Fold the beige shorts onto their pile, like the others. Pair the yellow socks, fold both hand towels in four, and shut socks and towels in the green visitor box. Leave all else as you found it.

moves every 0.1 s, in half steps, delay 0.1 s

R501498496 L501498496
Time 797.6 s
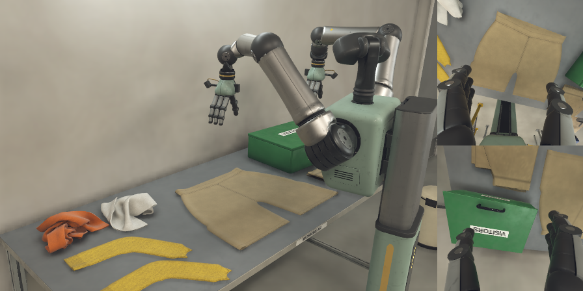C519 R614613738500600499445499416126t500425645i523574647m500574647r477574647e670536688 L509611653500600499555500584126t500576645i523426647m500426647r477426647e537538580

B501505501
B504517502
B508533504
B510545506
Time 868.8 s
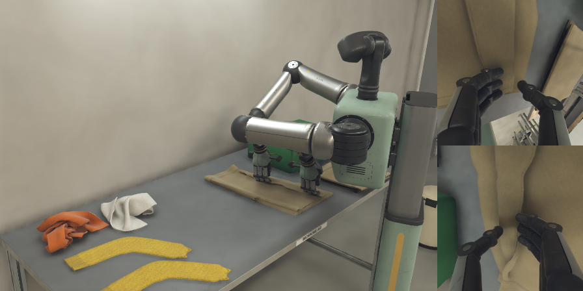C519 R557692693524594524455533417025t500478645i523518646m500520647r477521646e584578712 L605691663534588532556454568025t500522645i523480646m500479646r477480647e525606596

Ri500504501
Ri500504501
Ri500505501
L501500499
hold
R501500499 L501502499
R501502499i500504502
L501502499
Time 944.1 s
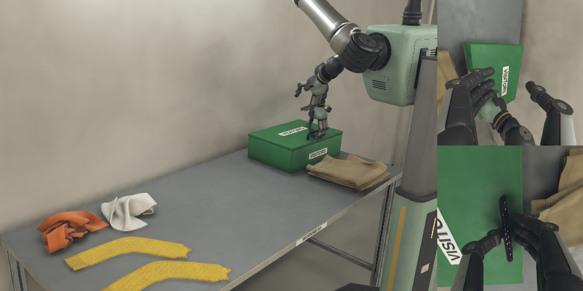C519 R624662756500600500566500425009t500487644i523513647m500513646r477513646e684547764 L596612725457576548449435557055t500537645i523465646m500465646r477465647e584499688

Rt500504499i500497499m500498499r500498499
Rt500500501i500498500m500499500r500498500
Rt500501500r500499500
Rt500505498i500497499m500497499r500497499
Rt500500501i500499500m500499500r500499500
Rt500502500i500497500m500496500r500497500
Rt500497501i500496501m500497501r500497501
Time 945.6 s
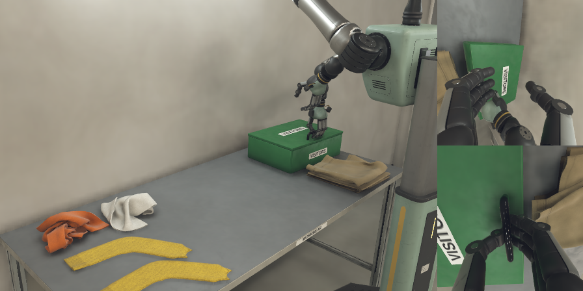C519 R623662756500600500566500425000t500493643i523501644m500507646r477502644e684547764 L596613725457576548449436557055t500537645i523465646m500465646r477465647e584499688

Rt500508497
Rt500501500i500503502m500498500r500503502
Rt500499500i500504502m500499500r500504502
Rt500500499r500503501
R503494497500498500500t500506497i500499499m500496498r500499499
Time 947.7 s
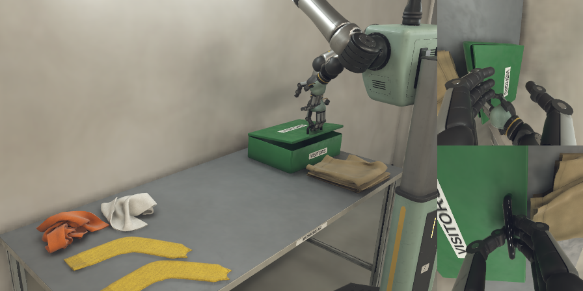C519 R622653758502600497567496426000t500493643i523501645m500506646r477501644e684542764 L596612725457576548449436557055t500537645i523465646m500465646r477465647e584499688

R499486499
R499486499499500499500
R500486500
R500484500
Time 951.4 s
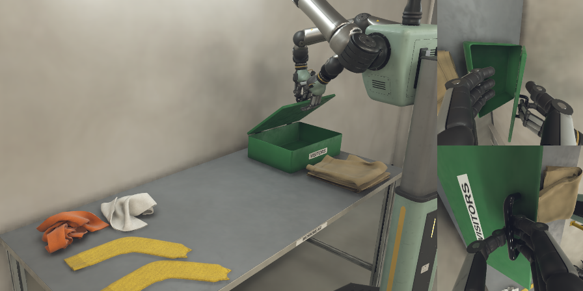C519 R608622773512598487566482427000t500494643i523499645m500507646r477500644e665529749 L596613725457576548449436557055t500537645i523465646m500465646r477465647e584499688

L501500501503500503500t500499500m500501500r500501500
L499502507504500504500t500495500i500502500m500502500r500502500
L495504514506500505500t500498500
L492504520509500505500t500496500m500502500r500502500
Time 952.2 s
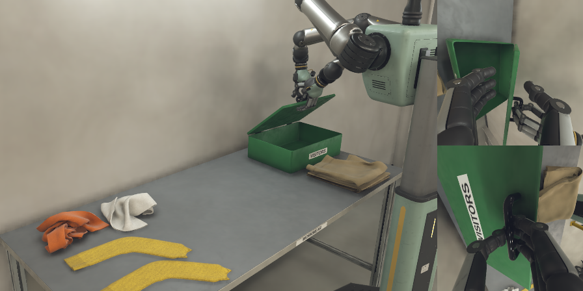C519 R608622773512598487566482427000t500494643i523499645m500507646r477500644e665529749 L592615733451568554454427551048t500533645i523467646m500468647r477467647e588504694

L488508516t500499500i500501500m500501500r500501500
L486512515501500501500t500495500i500503500m500503500r500503500
L488514513t500498501r500503500e484512499
L488514513t500498500i500501500m500501500r500502500
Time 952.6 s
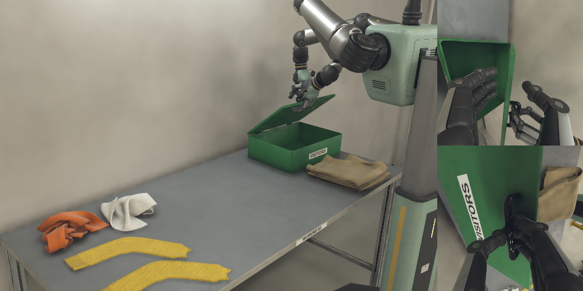C519 R608622773512598487566482427000t500494643i523499645m500507646r477499644e665529749 L589617737450567555455426550041t500529645i523470646m500471647r477471647e587507695

Ri500499499 L488516513t500493498i500504499m500504499r500504499
L489518512t500498500i500503500m500503500r500503500
L490516510t500499500i500501500m500501500r500501500
L490512507t500497500i500502500m500502500r500502500
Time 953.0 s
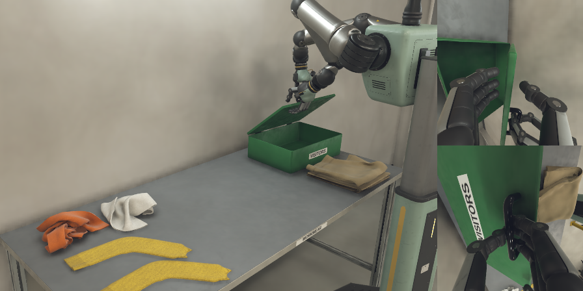C519 R608622773512598487566482427000t500494643i523500644m500507646r477499644e665529749 L586621740450567555455426550035t500526644i523473646m500473646r477474646e584510695

L496510504t500500501i500501500m500501500r500501500
Ri500499500 L499506501t500499500i500504500m500504500r500503500
Lt500497500i500502500m500502500
Lt500499500i500500501m500501500r500501500
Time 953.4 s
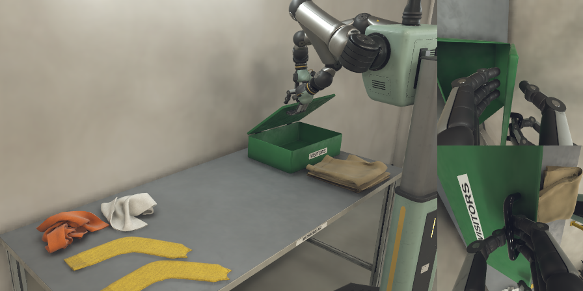C519 R608622773512598487566482427000t500494643i523500645m500507646r477499644e665529749 L585623741450567555455426550031t500525644i523476646m500476646r477476646e583512695

Rr500499499 L503498497t500498500i500502500m500503500r500503500
Li500501500m500501500r500501500
Lt500494498i500504499m500503499r500504499
Lt500499500i500502500m500502500r500502500
Lt500497500
Lt500493498i500504499m500504499r500504499
Lt500500501i500502500m500501500r500502500
Lt500500501i500501500r500501500
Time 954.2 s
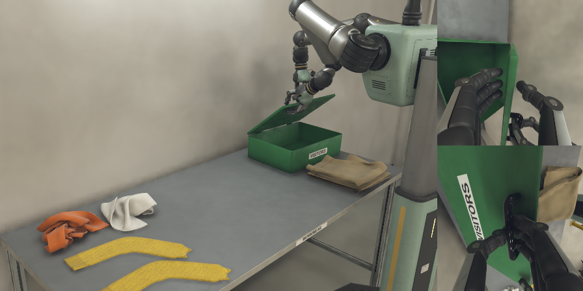C519 R608622773512598487566482427000t500494643i523500645m500507646r477499644e665529749 L585623741450567555455426550022t500520644i523480646m500480646r477481646e583512695

Lt500498500i500502500m500502500r500502500
Lt500500501i500501501m500501501r500501501
Lt500499500i500500501m500500501r500500501
Lt500494498i500503499m500502499r500503499
Lt500499500i500503500m500502500r500502500
Li500501500m500501500r500501500
Lt500497500i500502500m500502500r500502500
Lt500501501i500502500m500501500r500501500
Lt500498500
Lt500494498i500504499m500504499r500504499
Lt500490496i500506498m500506498r500506498
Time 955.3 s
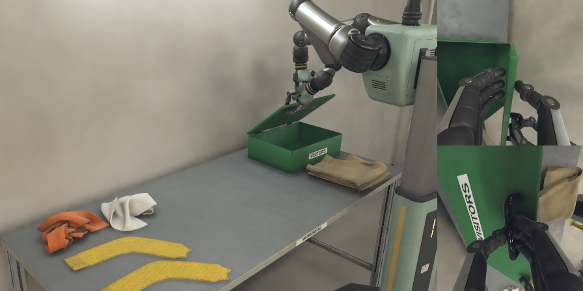C519 R608622773512598487566482427000t500494643i523500645m500507646r477499644e665529749 L585623741450567555455426550012t500515644i523485646m500485646r477485646e583512695

Lt500502501i500500501m500501501r500500501
Li500499501m500499501r500499501
R503496497 Lt500505502i500498501
hold
Lt500501500
R504498496t500506497i500499500m500494498
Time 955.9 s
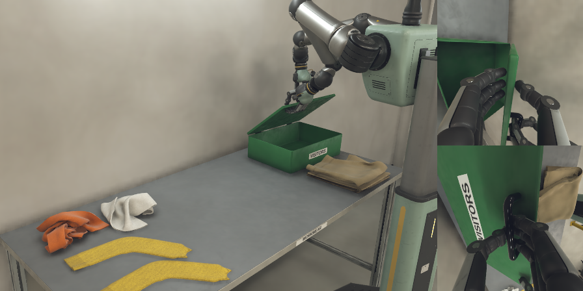C519 R608622773512598487566482427000t500494643i523500645m500507646r477499644e665529749 L585623741450567555455426550016t500518645i523484647m500485647r477484647e583512695

Rt500502499i500499500m500498499
Rt500499500i500501500m500501500r500501500
R503498497 L501498499
Rm500499500
R501496499501500501500m500499500 L500496500
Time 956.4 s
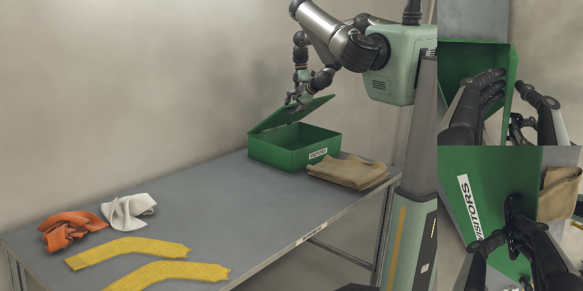C519 R608622773512598487566482427000t500493643i523501645m500509647r477500644e665529749 L585623741450567555455426550015t500518645i523484647m500484647r477484647e583512695

Rt500499500i500501500m500501500r500501500
Rt500496500i500505500m500505500r500505500 L500496500
R503498497t500498500i500505500m500501499r500506500 L500496500
R501496499501502501500t500495500i500507500m500504500r500508501 Lr500501499
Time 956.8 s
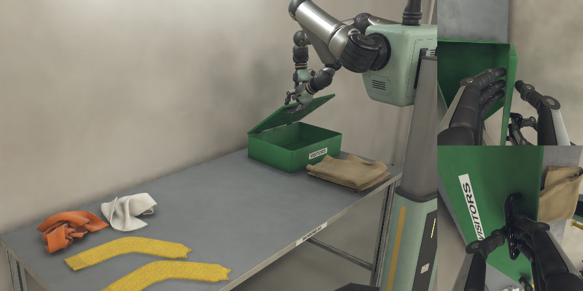C519 R608621773511599488566483427002t500491643i523503645m500511647r477503644e665529749 L584623741450567555455426550016t500517645i523484647m500484647r477484647e583512694

Rt500497501i500506501m500501500r500506502 Li500501500
Rt500493501i500508501m500505500r500508502 Lm500501500
R504498498t500495501m500502500r500505502
R501498499t500492501i500507501m500505500r500507501
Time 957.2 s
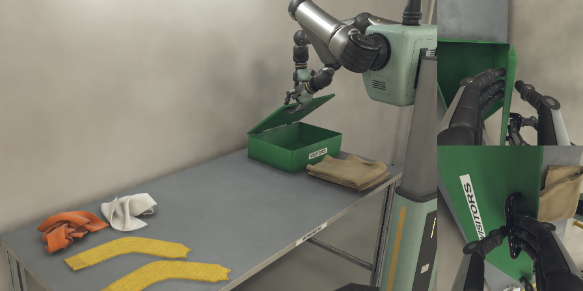C519 R607621774511599488566484426009t500487644i523511646m500514647r477511645e665529750 L584623742450567555455426550016t500517645i523484647m500484647r477483647e583512694

Rt500496501i500503501m500502500r500503501 Lr500502500
R503498497t500494500i500505500m500505500r500506500 Li500501499r500502499
Rt500494500i500506500m500505500r500506500 Lm500502499r500503499
Rt500496500
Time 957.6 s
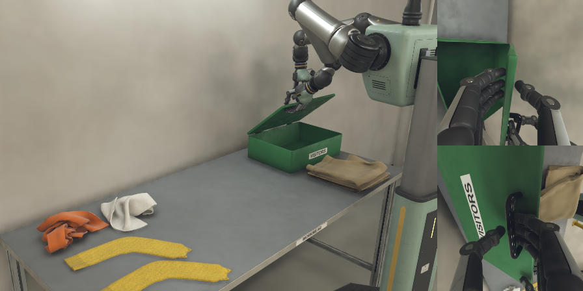C519 R607621774511599488566484426019t500481645i523516647m500518647r477516646e665529749 L584623742450567555455426550016t500517645i523484647m500484647r477484647e583512694

R503498497
Rt500499500
R503496497501500501500
R503492497 Lm500501500
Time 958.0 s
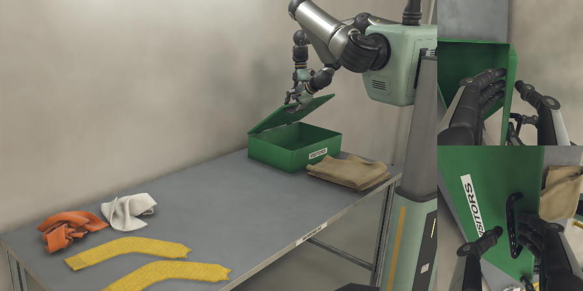C519 R607621774511599488566484426026t500478645i523521647m500521647r477520646e665529749 L584623742451567555455426550015t500517645i523485646m500485646r477484646e583512694

R504488498503500503500t500499500i500501500m500501500r500501500
R504482496504500504500
R504476496506500505500
R503470497506500505500
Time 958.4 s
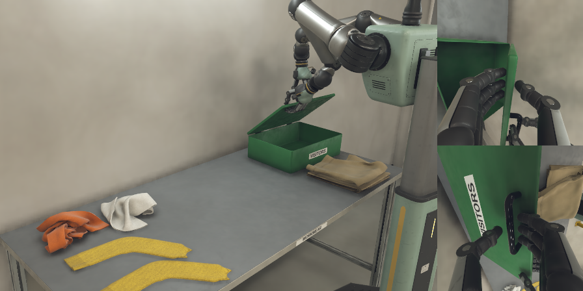C519 R607617774508599491566488426027t500477645i523521647m500521647r477521646e669525752 L584623742451567555455426550015t500517645i523485646m500484647r477484646e583512694

R503470497506500505500r500501500
R503472497506500505500 Lr500503500
R503474497506500505500
R510478493504500504500
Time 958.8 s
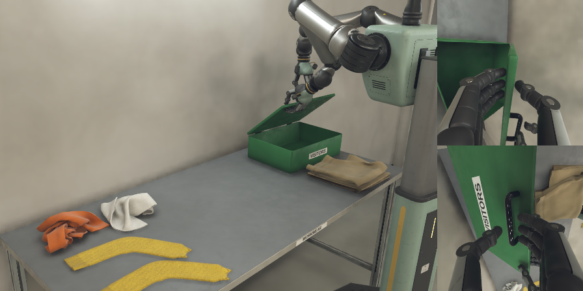C519 R607611774504600496566494425027t500477645i523521647m500522647r477522646e674521754 L584623742450567555455426550015t500517645i523485646m500485647r477485647e583512694

R518480487504500504500
R529480481506500505500
R539480473506500505500 Lr500502499
R546482469506500505500e556476519
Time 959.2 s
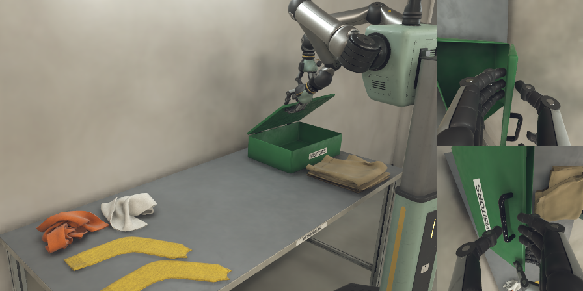C519 R612607771500600500567500425027t500477645i523521647m500522647r477522646e684516758 L584623742451567555455426550015t500517645i523485646m500485647r477485647e582512694

R550484467504500504500
R550488467504500504500
R549492469504500504500 Lm500501500
R550498470
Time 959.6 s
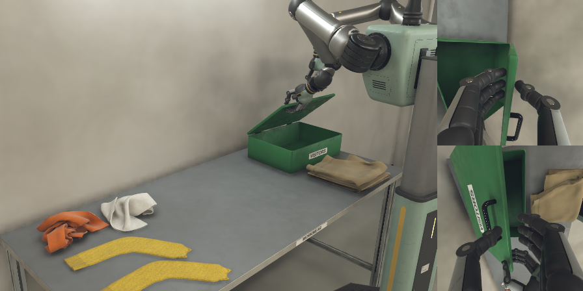C519 R623605764496600504567505426027t500477645i523521647m500522647r477522646e697513762 L584623742450567555455426550015t500517645i523485646m500485647r477485647e582512694

R551502472501500501500 Lr500501499
R556506470
R558508470
R560512471500500500500
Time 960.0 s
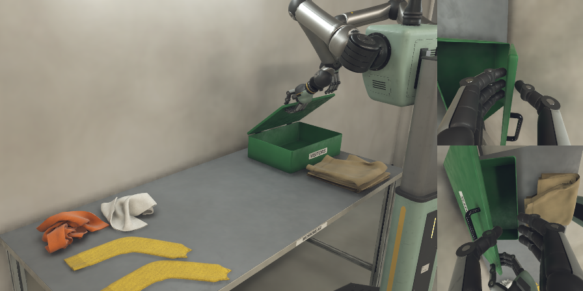C519 R635606759496600505567507426027t500477645i523521647m500522647r477522646e708513765 L584623742450567555455426550015t500517645i523485646m500485647r477485646e582512694

R559512473501500501500
R552512474
R545510476 Lr500501500
R532508483500500500500
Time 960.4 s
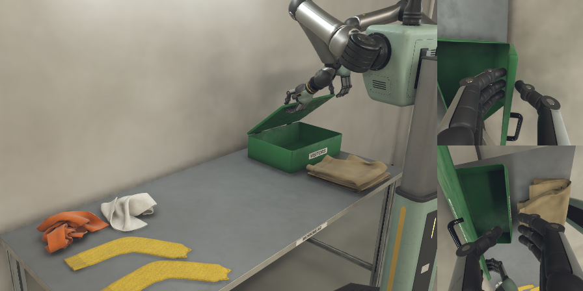C519 R646609754494600506566508426027t500477645i523521647m500522647r477522646e718515767 L584623742450567555455426550015t500517645i523485646m500485647r477485646e582512694

R521504489e514498500
R510502493 Lm500500499
Lm500500499
R500498497
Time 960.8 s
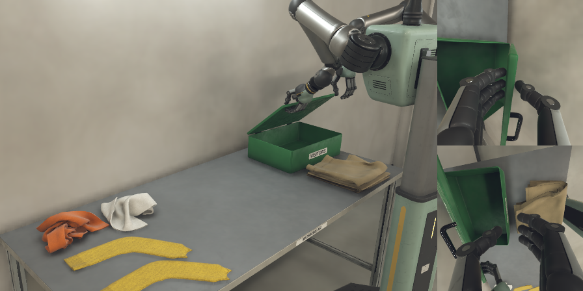C519 R649610753494600506566508426027t500477645i523521647m500522647r477522646e720514767 L584623742450567555455426550015t500517645i523485646m500485646r477484646e582512694

Lm500500501
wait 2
L500498497
hold
L497498497m500500499
hold
L500498497
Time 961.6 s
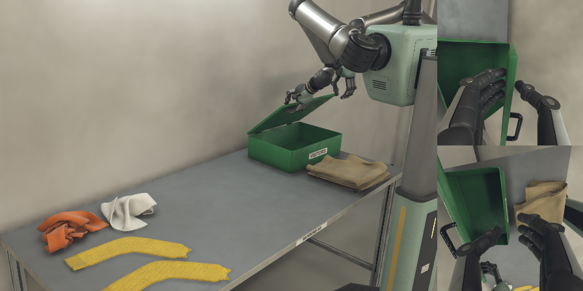C519 R649610753494600506567508426027t500477645i523521647m500522647r477522646e720514767 L584623742451567555455426550016t500517645i523485646m500484647r477484647e582512694

Li500500501r500502500
L499496499
L497494500500500497500e478502488
L493488504497500497500e464504480
L489484509497500497500i500500499e458502474
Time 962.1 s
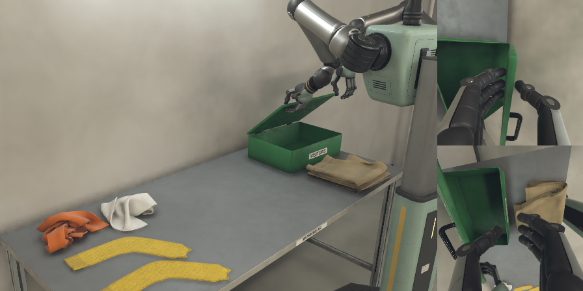C519 R649610753494600506567508426027t500477645i523521647m500522647r477522646e720514767 L584621742451568554454427551016t500517645i523484647m500484646r477484647e579512692

L485480513496500496500r500502499e454502470
L483476515496500496500e452500466
L482474516496500496500r500501499
L481474518496500496500
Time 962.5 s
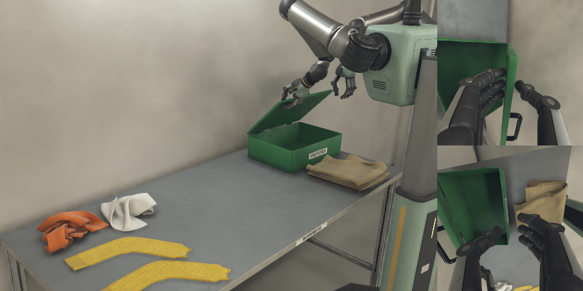C519 R649610753495600506567508426027t500477645i523521647m500522647r477522646e720514767 L580617746454572552452430553016t500517645i523484646m500484646r477484647e570511686

L482474519496500496500e461504469
L481478518496500496500e455516469
L481480518496500496500t500501500i500499500m500499500r500501500e472506477
L482480519496500496500e484498482
